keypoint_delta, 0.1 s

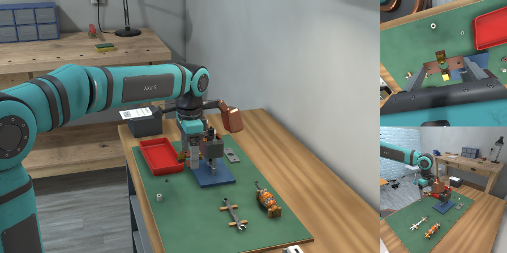R -5 593 1062, 0 100 0, -26 0 96, 91. Camera 728, 0 43 90, 100 1 0

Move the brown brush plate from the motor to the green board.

R489557480497500511502500491
